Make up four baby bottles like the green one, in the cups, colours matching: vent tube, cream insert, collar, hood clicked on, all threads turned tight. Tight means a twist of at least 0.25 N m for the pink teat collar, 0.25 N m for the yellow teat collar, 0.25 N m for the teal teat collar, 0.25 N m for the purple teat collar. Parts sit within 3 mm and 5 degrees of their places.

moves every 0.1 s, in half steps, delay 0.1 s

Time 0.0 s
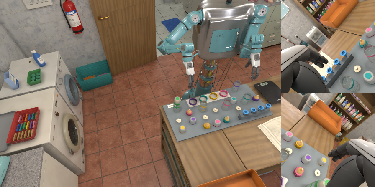C550 R567726465500600500501500400096t515488623i521606624m504606625e531710544 L675730476500600500499500600096t515512623i521394624m504394625e697737539

hold
R515492500500498500500 L503496489500508500500e512496486
R536480502500496500500 L507488469500518500500e530486466
R559470501500494500500 L517480453500524500500e549476448
R573462501500494500500 L526470448500526500500e562466442
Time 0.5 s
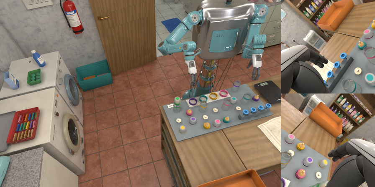C550 R574722466500600500504500400096t515488623i521606624m504606625e534710539 L677727470500600500510500600096t515512623i521394624m504394625e703734533

R580460501500492500500 L538460451500524500500e570458440
R580458503500492500500 L545450455501520502500e573452443
R576460502502492499500e530474441 L553446461501516502500e575450451
R570464502500492500500e514456450 L555444467498512501500e575446459
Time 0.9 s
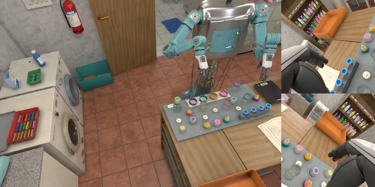C550 R591713466500600500509500400096t515488623i521606624m504606625e542708526 L687717460500600500525499597096t515512623i521394624m504394625e719724521

R555472502500494500500e508456462 L549452477498506501500e566450470
R540478503e504464472 L541460484500504500500e554458480
R523486501e501476483 L526474490e534472488
R508496500499498498500 Le513490496
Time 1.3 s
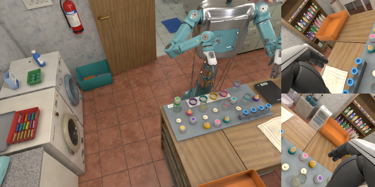C550 R600709467499600500512500401096t515488623i521606624m504606625e543700520 L695709457500600500529500596096t515512623i521394624m504394625e730715516

hold
hold
hold
R502504499 L502504499
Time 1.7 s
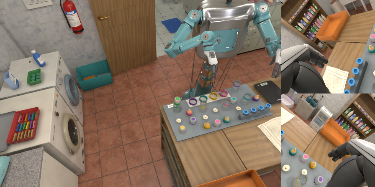C550 R600709467500600500513500401096t515488623i521606624m504606625e543700520 L695708457500600500529500596096t515512623i521394624m504394625e730715516

R499514498e505516496 L500514500e504512499
R499526498e507534494 L499528498e508526498
R500540500e507546494 L499540498e507538496
R500550500e503552497 L499550498e506546498
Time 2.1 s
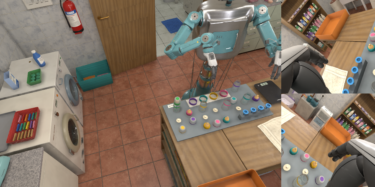C550 R601716467500600500513500401096t515488623i521606624m504606625e544707520 L696716456500600500529500596096t515512623i521394624m504394625e732720516

R500556500502500501500e501556498 L500556500e507550502
R500548500e503550495 L500550500e506546498
R499542498500500500500e501546496 L500542500e505542494
R499540498e501546496 L500540500e502542493
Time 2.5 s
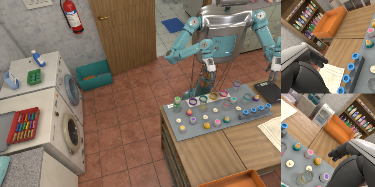C550 R601725467500600501513501401096t515488623i521606624m504606625e544718519 L696725456500600500529500596096t515512623i521394624m504394625e733731516

R500542500e501546496 L500542500e503542495
R500542500e500546494 L500542500e505542494
R500540500e502546493 L500540500e504542493
R500540500e502546493 L500542500e504542493
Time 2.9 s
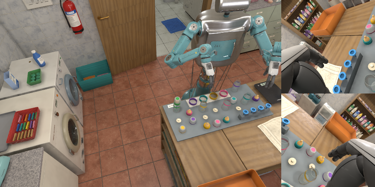C550 R600734467500600501513501401096t515488623i521606624m504606625e544728518 L695734456500600500529500596096t515512623i521394624m504394625e734740514

R500538500e502544491 L500538500e503540491
R500542500e500546492 L500540500e504542493
R500542500e502548491 L500540500e504542493
R501536502e503546489 L500536500e505540490
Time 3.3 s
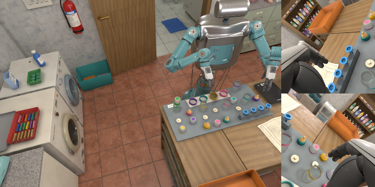C550 R600744467500600500513501401096t515488623i521606624m504606625e544738516 L695744456500600500529500596096t515512623i521394624m504394625e735749513

R501526502e504540484 L501526502e504532484
Re503524489 Le505518488
hold
hold
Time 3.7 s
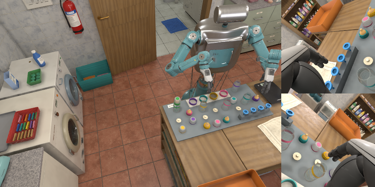C550 R600746467500600500513500401096t515488623i521606624m504606625e545743514 L696746456500600500529500596096t515512623i521394624m504394625e736753511

hold
hold
R502502499
R519500507t500506501i500494501m500494500e503492491
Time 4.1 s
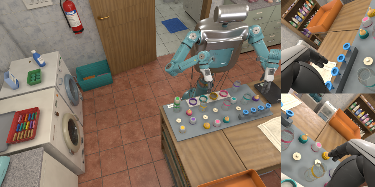C550 R601746467500600501513501401096t515488623i521605624m504606625e545743514 L695746456500600500529500596096t515512623i521394624m504394625e736753511

R539498513t500511501i500489501m500488500e509480481
R565504520500498500500t500511501i500488501m500488500e516472470
R585512527t500512500i500488500m500488500e528466460
R599516531500496500500t500505501i500497500m500498500e542462452
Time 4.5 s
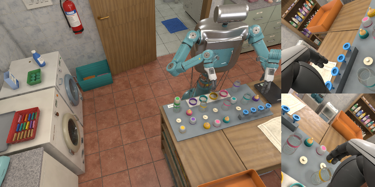C550 R613747471500600500514500401077t515501624i521592626m504593625e549738508 L695746456500600500529500596096t515512623i521394624m504394625e736753511

R604518534499496498500t501524499i500486500m500492499e555460448
R606522535499494498500t500504500i500498500m500496500e564460450
R608524534500494500500i500498499m500495500e573456451
R608524534500494500500t499493500i500502500e581450455
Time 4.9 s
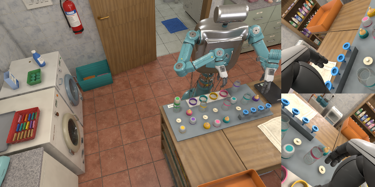C550 R639752480499600500518500402062t515509625i521586625m504587625e563728497 L695746456500600500529500596096t515512623i521394624m504394625e736753511

R606524535501494498500e585446462
R606524535501494498500e593446470
R605526536e598446477
R598526533500496500500e598448487
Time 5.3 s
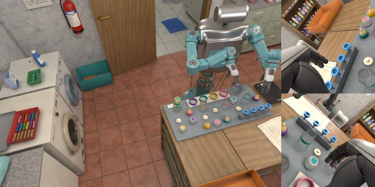C550 R662758487499600500521500402063t515508625i521585626m504586625e584717490 L695746456500600500529500596096t515512623i521394624m504394625e736753511

R586526529e589472497
R565524520
R543520512499498498500
R521512506
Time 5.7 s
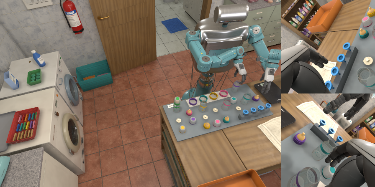C550 R674763491499600500523500403063t515508625i521585626m504586625e599714490 L696746456500600500529500596096t515512623i521394624m504394625e736753511

hold
hold
hold
R501514498
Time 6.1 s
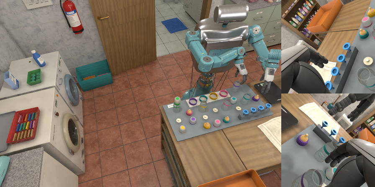C550 R674763492500600500523500403063t515508625i521585626m504586625e600715490 L695746456500600500529500596096t515512623i521394624m504394625e736753511

R501532498
R501546498
R500552500t500501499i500499499m500497500
R500546500t500503499i500497499m500495500
